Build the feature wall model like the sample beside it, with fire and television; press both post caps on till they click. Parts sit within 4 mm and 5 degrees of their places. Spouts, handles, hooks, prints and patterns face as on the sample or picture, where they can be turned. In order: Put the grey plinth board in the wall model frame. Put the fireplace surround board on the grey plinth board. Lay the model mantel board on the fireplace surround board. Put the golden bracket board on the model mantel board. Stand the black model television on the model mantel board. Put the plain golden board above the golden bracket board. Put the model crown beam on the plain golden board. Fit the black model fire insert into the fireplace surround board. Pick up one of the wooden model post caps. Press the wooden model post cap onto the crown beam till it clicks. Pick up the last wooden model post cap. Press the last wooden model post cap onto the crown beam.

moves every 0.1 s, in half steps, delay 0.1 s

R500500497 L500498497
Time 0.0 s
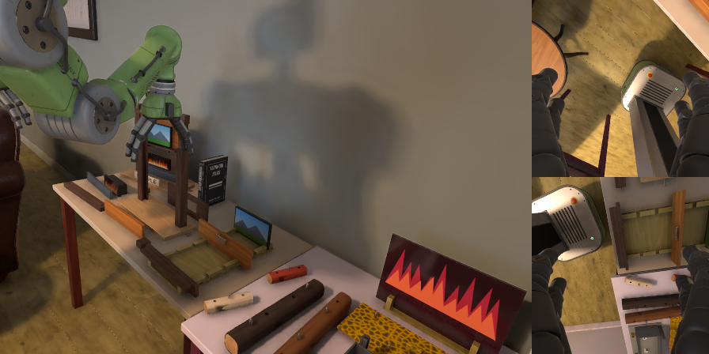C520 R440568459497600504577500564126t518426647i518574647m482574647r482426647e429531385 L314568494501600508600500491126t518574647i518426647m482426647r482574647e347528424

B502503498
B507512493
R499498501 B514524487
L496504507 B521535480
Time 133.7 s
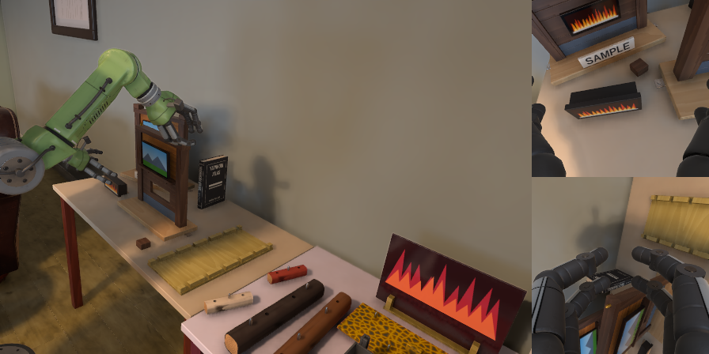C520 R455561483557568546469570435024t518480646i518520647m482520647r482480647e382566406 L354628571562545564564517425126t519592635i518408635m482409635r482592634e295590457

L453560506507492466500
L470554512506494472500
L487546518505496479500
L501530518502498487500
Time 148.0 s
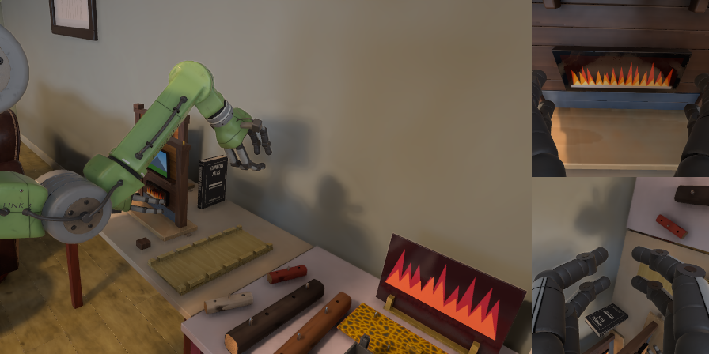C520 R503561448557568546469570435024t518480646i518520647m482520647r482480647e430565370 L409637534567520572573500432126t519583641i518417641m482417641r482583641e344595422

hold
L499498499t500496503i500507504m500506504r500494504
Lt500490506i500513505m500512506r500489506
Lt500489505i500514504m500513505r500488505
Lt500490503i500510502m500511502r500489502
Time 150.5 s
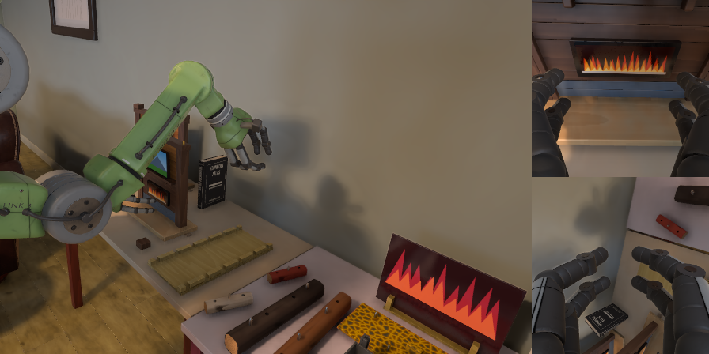C520 R503561448557568546469570435024t518480646i518520647m482520647r482480647e430565370 L401636529567521571572501431118t518567647i518433646m482433647r482567647e341595416

L418510501498508510500
L433510502497506508500
L452506502497506506500
L467504501498504504500
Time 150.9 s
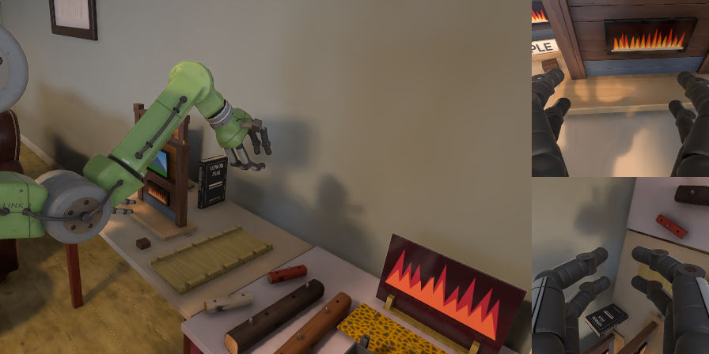C520 R503561448557568546469570435024t518480646i518520647m482520647r482480647e430565370 L385638529570527567568504427119t519568647i518433646m482433647r482567647e342594414

L483502500
hold
hold
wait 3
B502505500
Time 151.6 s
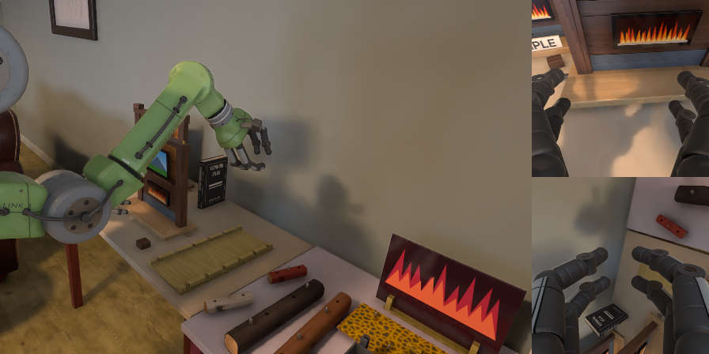C520 R503561448557568546469570435024t518480646i518520647m482520647r482480647e430565370 L382639529570528566567505426119t519568647i518433646m482433647r482567647e342594416

B505514500
B510525500
B513535500
B517544500
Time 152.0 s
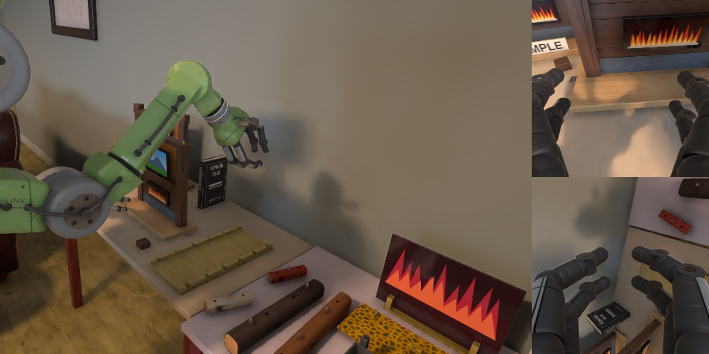C520 R500561453557568546469570435024t518480646i518520647m482520647r482480647e427565375 L379638535570528566567505426119t519568647i518433646m482433647r482567647e339594421

B519550500
B521555500
B522560500
B524562500
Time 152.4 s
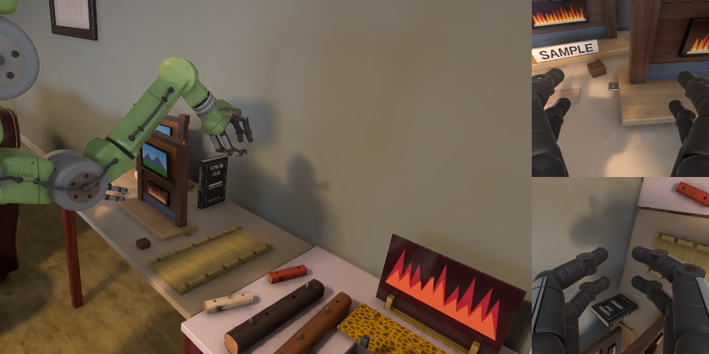C520 R489561476557568546469570435024t518480646i518520647m482520647r482480647e417565396 L368639557570528566567505426119t519568647i518433646m482433647r482567647e329594441

B524562500
B524562500
B522559500
B520554500
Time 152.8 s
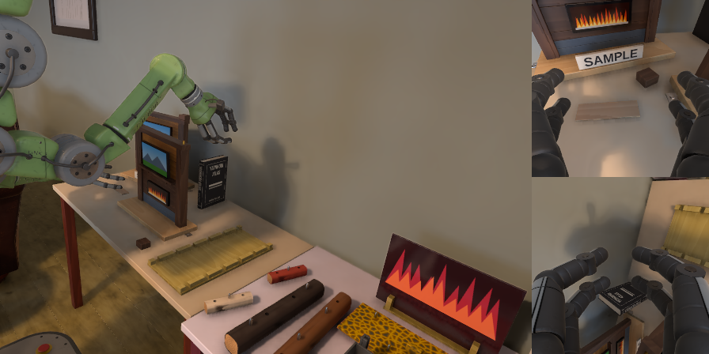C520 R475561505557568546469569435024t518480646i518520647m482520647r482480647e402565427 L354639586570528566567504426119t519568647i518433646m482433647r482567647e314594473

B518547500
B515540499
B512531499
B508522500
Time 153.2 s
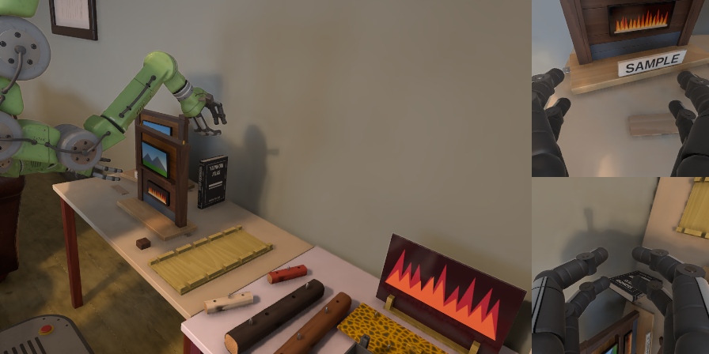C520 R467561521557568546469569435024t518480646i518520647m482520647r482480647e395565441 L347639602570528565567504426119t519568647i518433646m482433647r482567647e307594487

B505512501
hold
hold
hold
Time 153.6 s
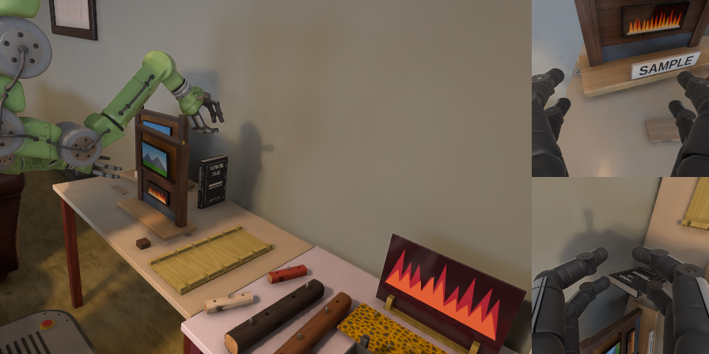C520 R465561525557568546469570435024t518480646i518520647m482520647r482480647e392565447 L344639606570528566567504426119t519568647i518433646m482433647r482567647e304594493

hold
hold
R509496497497500503500 L503500500500502503500t500497500i500503500m500502500r500498500
R522490488493500507500 L509496495498506507500t500491500i500509500m500507500r500492500
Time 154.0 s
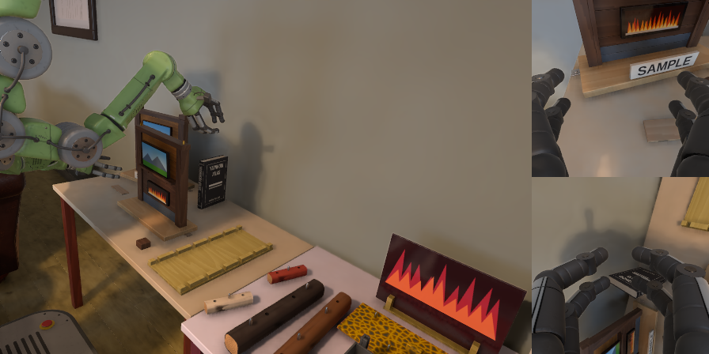C520 R465561525557568546469569435024t518480646i518520647m482520647r482480647e392565447 L345639606570528566567505426118t519568647i518433646m482433647r482567647e304594493

R540484478488502514500 L519494491494512511500t500488500i500512500m500511500r500489500
R556480472484502518500 L527492488493518515500t500490500i500512500m500510500r500489500
R568474461481504524500 L531490487492522518500t500494500i500512500m500510500r500489500
R574472447478504526500e577428529 L534490487492526521500t500496500i500513500m500511500r500489500e501494510
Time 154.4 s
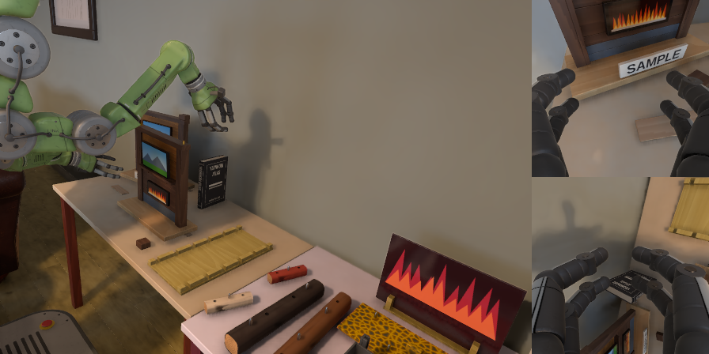C520 R475558520549578538461559429024t518480646i518520647m482520647r482480647e400558452 L349638604573537557559508420093t519555647i518446646m482444647r482555647e304593494

R567470428481508526500 L537490487492530518500t500495500i500512500m500511500r500489500e501496533
R553476414485510522500e535462500 L537490487492532518500t500493500i500512500m500511500r500489500e502492540
R524484400497512514500 L537492484493532515500t500492500i500510500m500511500r500488500
R496494394507514507500e496520452 L537492484491534514500t500492500i500505500m500510500r500495500
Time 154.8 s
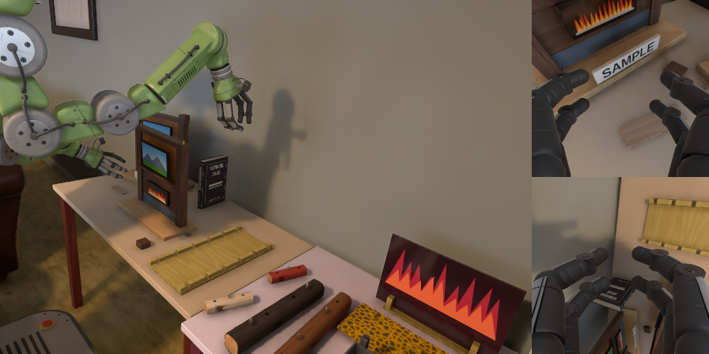C520 R487553501535590526447542427024t518480646i518520647m482520647r482480647e414544451 L359637600578552536536510407068t519547647i518462646m482459647r482540647e305592501

R476504390511516500500e473550443 L537490484493534513500t500492500i500504500m500505500r500495500e507492554
R470516393514514495500e461566441 L536490485493534510500t500491500m500504500r500497500e505490531
R479530396516512491500 L539490486493536507500t500498500i500506500m500505499r500494499e511480558
R489544401516508488500 L540492487491538505500t500492499i500515498m500516497r500484497e515480565
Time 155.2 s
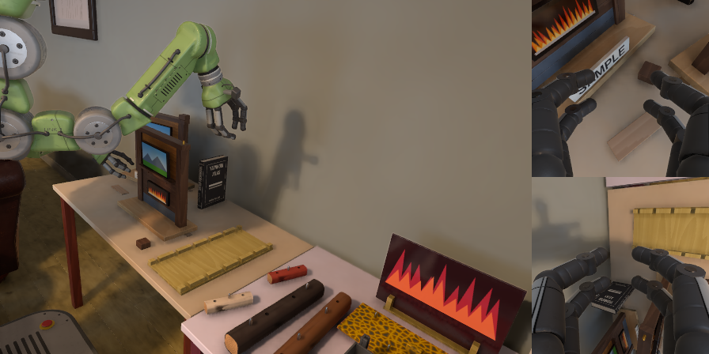C520 R482556478541585532441552438024t518480646i518520647m482520647r482480647e406557438 L367636596580559513511507401055t519537647i518467647m482466647r482534647e307590512

R500550409513506485500 L540492490493536501500t500496500i500499500m500500499r500499500
R509558420512504483500 L539494486494536500500t500497500m500496501r500504501
R516552435507502485500 L537492487493534498500i500492501
R516544449505500487500 L534496487494532497500
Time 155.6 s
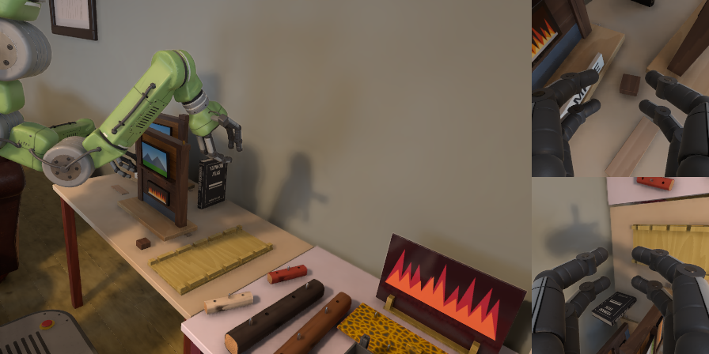C520 R484566463551578537446563444024t518480646i518520647m482520647r482480647e399570431 L374634593580560492487503401049t519533647i518468646m482468646r482532647e309587522

R511530468503500489500 L531508490496526496500i500499500m500499500
R506520480 L529520489496518496500
R503510489500500497500 L521524491497510497500
L513520493
